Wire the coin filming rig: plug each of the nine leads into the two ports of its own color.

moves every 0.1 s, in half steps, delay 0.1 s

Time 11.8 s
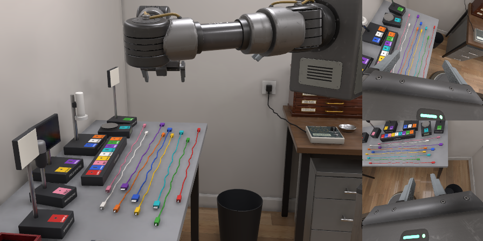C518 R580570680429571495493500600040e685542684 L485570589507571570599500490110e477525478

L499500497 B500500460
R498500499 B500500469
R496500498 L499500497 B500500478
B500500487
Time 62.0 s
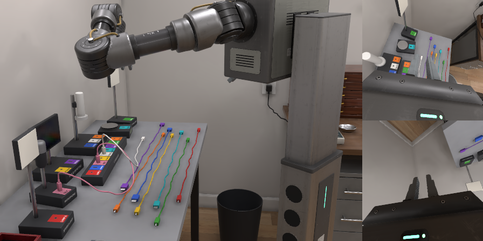C518 R556605734440568541444500417020e657578714 L445570639507571570599500490020e438542534

R500498500501498498500
R496492498510486494500
R489482499519472487500
R485472499534450476500e485468532
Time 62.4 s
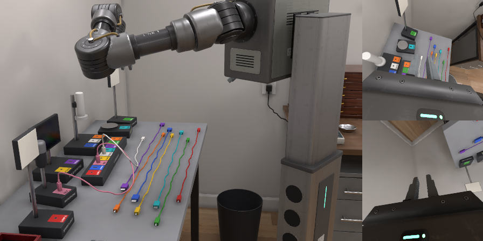C518 R556604734439568540449505414020e656576715 L445570639507571570599500490020e438542533

R481464498544434468500e482450547
R481464498551424467500e488442543
R482466496552422470500e494444537
R486468498554422470500e493456528
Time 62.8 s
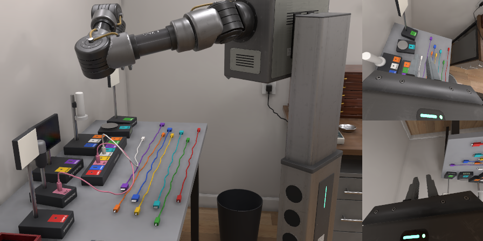C518 R552598734437570533495539408020e653566723 L444570639507571570600500490020e438542533

R486468498555420473500e491462523 L502502501500500500512
R486470498554420475500e491470518 L505520509
R486472498555422478500e490476515 L508546521503500499500
R484472497559420479500e494466517 L513582537507502499500
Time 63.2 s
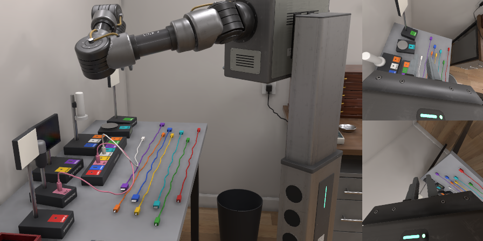C518 R549592733434571524548565441020e652560727 L445572640507571571600500490032e438545534

R484472497558420481500e496464518 L518610546509502500500
R486472498559420484500 L519624549512502499500
R487472496558418486500 L519628549512500499500
R487472496559420488500 L517628544512500499500
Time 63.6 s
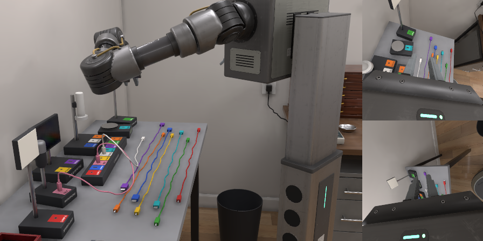C518 R546587733432572517572569496020e651555730 L448591648509567574599500489032e441556537

R486470498560420491500 L516628541513500500500
R486470498561420493500e490476511 L512632535513502500500
R485468495560420495500e491466514 L510632531512502499500
R484466497560420495500e489468515 L507624523
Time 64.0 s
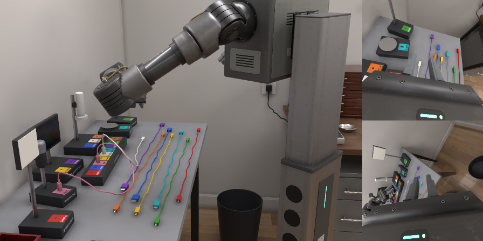C518 R544581732430571508561552560020e648551732 L451616656510560579599500488032e450573539

R484464497560420500500 L506608516504498500500
R486466498555428502500 L502578510
R488468497547436503500 L502554505
R490472498537452502500e487476509 L501526503
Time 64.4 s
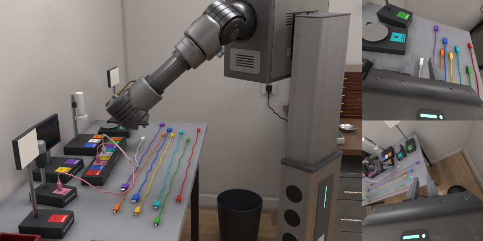C518 R540574731430571499517519597020e646546734 L452638660510557581599500488032e457584544

R492480498523468502500e497472507
R496490500513484502500
hold
R501500498
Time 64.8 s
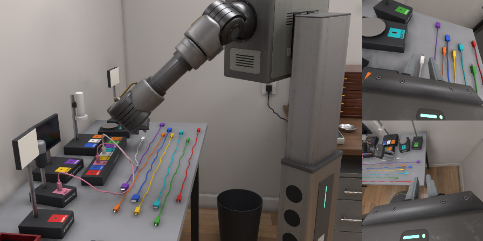C518 R539570731430571494492500600020e644542736 L452641660510557581599500488032e458586544

hold
hold
L502508505500502500489
L506516512
L508526520
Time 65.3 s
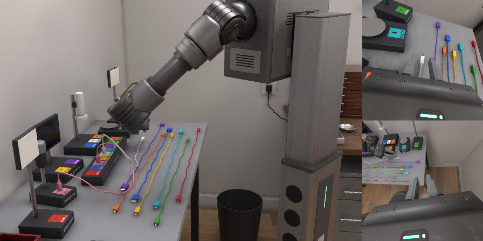C518 R539570731429571495492500600020e644542736 L453642661511557581599500487032e459586546

L508532521
L507534517
L506532512
L502526505
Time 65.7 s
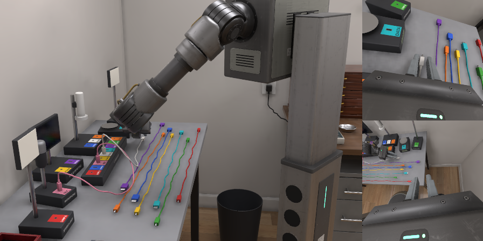C518 R539570731429571494492500600020e644542736 L454649665511557581599500487021e461589551

L498516504
L499508502
hold
hold
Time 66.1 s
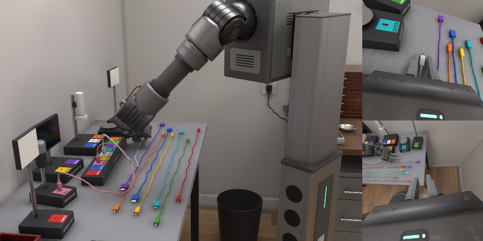C518 R539570731429571495492500600020e644542736 L454652665511557581599500487021e462590552

L501500498500500500479
hold
L500500500
hold
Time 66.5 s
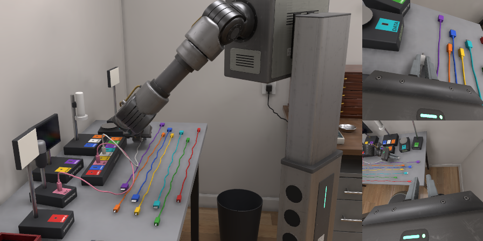C518 R539570731429571495492500600020e644542736 L454652665511557581599500487012e462590552

hold
hold
L500476500
L500450500501498498500
L497420501501486483500
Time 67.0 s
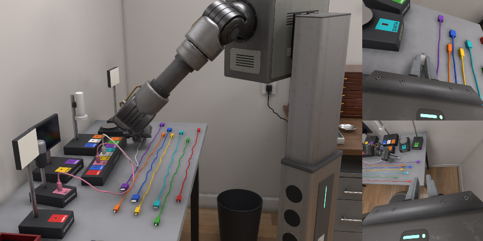C518 R539570731429571494492500600020e644542736 L454649665511557581599500487012e460589550

L498408499503472466500
L491410496505460452500
L486420493508456446500
L476430491508456442500
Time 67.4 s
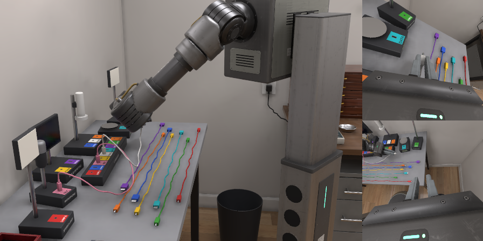C518 R539570731429571494492500600020e644542736 L453634665508554584598480504012e459587546

L470434488507456439500
L467442486506456436500
L465448485506456436500
L464452483507456435500
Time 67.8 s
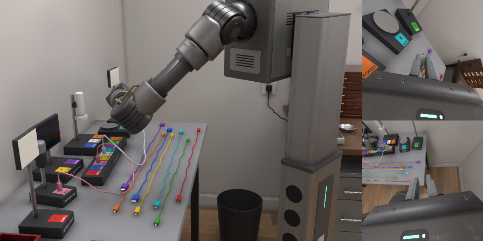C518 R539570731429571494492500600020e644542736 L447619662502547588572438532012e460586540

L462456482505456434500
L460458481505456434500
L461462479502456435500
L459464478501456434500
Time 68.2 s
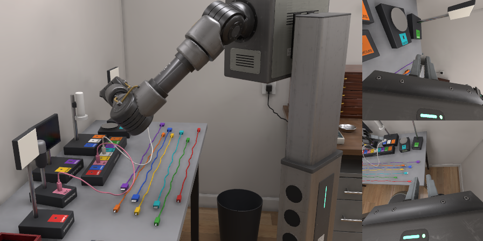C518 R539570731429571494492500600020e644542736 L440611659496545589532416544012e460586537

L458468478499456433500e493494501
L455474474498456435500
L453480473496454434500
L450486470495452436500
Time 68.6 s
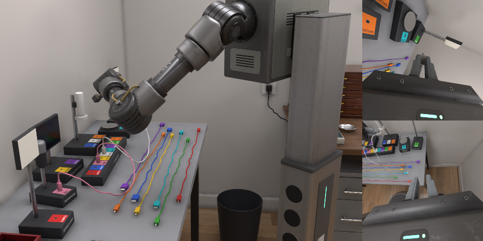C518 R539570731429571495492500600020e644542736 L431605654490549587472415545012e458584537

L451494468493450435500
L450504465492450438500
L450514465491448440500
L453528469490446442500
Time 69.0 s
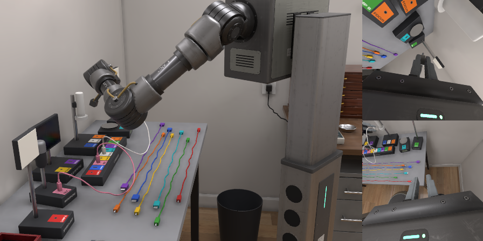C518 R539570731429571495492500600020e644542736 L422604648485557581430436533012e456581538

L454540471489444444500
L458550478488440446500
L465560481487440449500
L473572487487438454500
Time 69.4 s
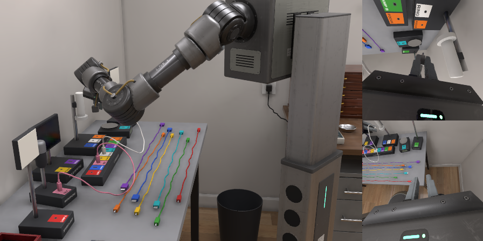C518 R539570731429571495492500600020e644542736 L412612642480571568403475498012e454580544

L477582493489438459500
L479586497490452471500
L481586498493470481500
L487570498497486492500
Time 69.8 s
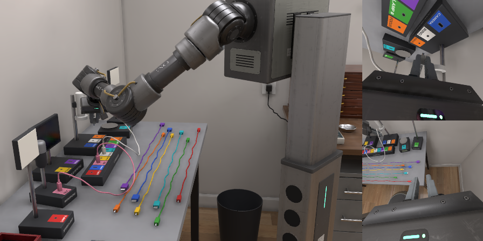C518 R539570731429571495492500600020e644542736 L407629641477581554407498464012e456584552

L492550498
L496524500
L500508500
L502500501
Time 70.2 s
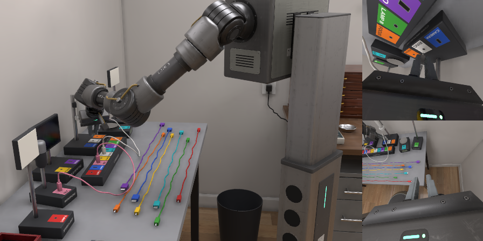C518 R539570731429571495492500600020e644542736 L405637640477582553408500460012e457585553

hold
hold
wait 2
L498504499500498500500
L498508499500496500500
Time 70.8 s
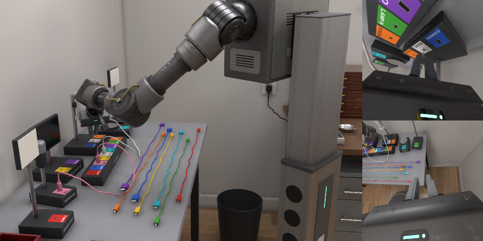C518 R539570731429571495492500600020e644542736 L405638641477582553408500460012e457586553

L501512498
L501512498
L501514498
L500512500
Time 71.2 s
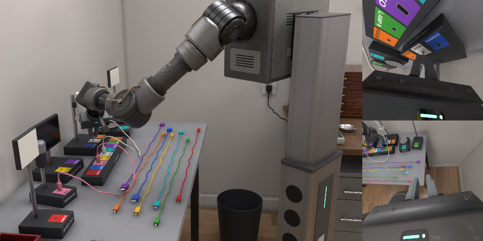C518 R539570731429571494492500600020e644542736 L405640640476582552409500459012e458587553

L502512501
L501514498
L501518498
R497500501 L499522497
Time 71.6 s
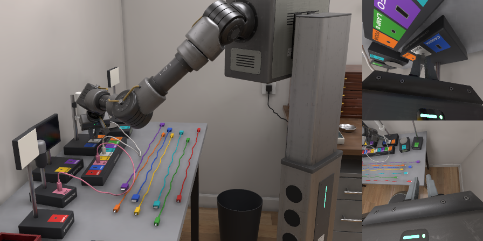C518 R539570731429571495492500600020e644542736 L405641640476581553409500459012e459587553

L498524499
L498528499
L500532500
L498536499
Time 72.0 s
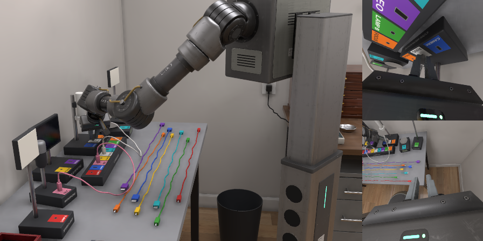C518 R540570731429570495492500600020e644542736 L405642640475580554409500459012e459587553

L498536499
L497504501498500499500
L498504499496500498500
hold
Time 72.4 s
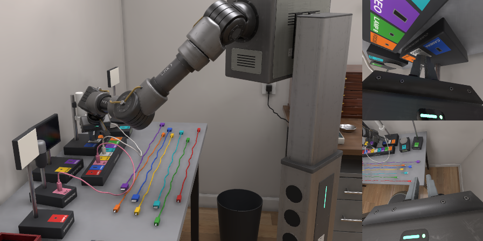C518 R539570731429571494492500600020e644542736 L405643640476581553409500459012e459588552

hold
hold
hold
L500506500498500499510
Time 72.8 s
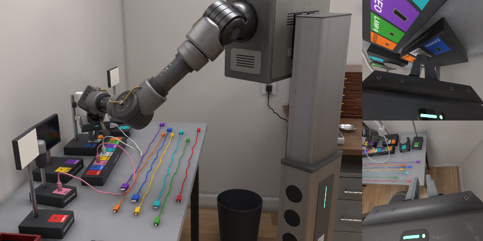C518 R539570731429571495492500600020e644542736 L405643641476581553409500459012e459588553

L500506500496500498508
hold
hold
L502496496
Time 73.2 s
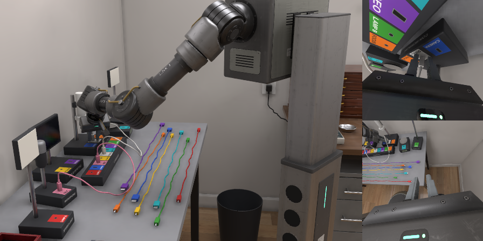C518 R539570731429571494492500600020e644542736 L405644641476582552409500459022e459587554

L505484489
L509466477
L516440461
L521420450504500500500
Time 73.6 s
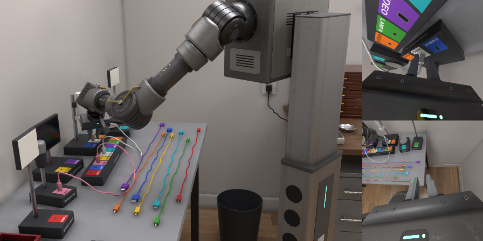C518 R539570731429571494492500600020e644542736 L407639638476582552409500459020e459587551

L523408447512500503500
L523402451517500506500
L520400458520500509500
L515400468522500510500
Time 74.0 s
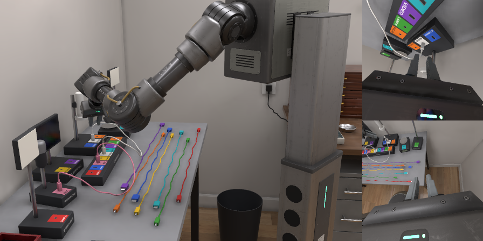C518 R539570731429571494492500600020e644542736 L411618627473576560409500458020e459584534

L511416477519500507500
L507438486513502504500
L503466493
hold
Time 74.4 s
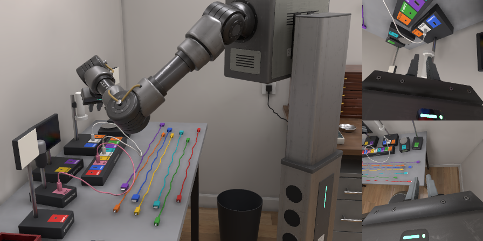C518 R539570731429571494492500600020e644542736 L413606623470568566409500459020e459581527

L500500500500500500500
hold
L502502501500500500520
L509500513499506506500
L522498533498516514500
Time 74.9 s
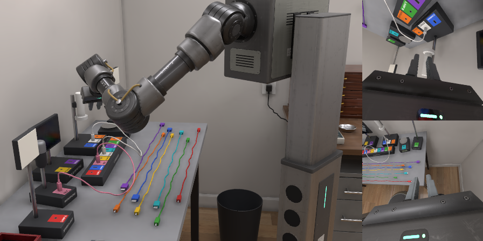C518 R539570731429571495492500600020e644542736 L414605624470568567408499460028e459581527

L540494559497534530500
L559492586496552547500
L569492597496564560500
L568492594495566566500
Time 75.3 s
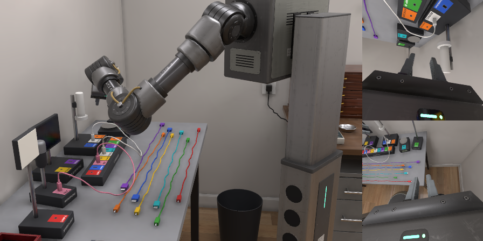C518 R539570731429571495492500600020e644542736 L424604639474562574405471491040e460585534

L562494587496566569500
L561494582495564571500
L558496579494562573500
L557498576495560575500
